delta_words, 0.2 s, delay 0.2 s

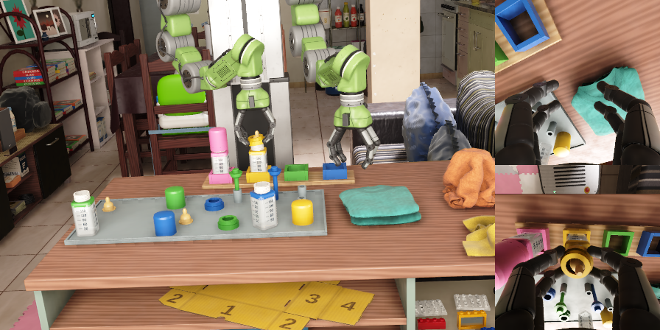R -11 463 1713, 2 100 0, 100 -2 -6, 31, tips 18 -25 147, 18 22 144, -18 24 144, -18 -26 146. L 238 494 1542, 0 100 0, 85 0 -53, 57, tips 18 37 147, 18 -36 147, -18 -36 147, -18 36 147. Base. Camera 594, -2 30 95, 100 8 0

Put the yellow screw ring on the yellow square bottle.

R left 1 down 12 away 2 cw 51 tipleft 1 close 14t500516495i501483496m501483496r501521493 L near 1 tipaway 0 open 1t500500500i500500500m500500500r500500500 B500500500
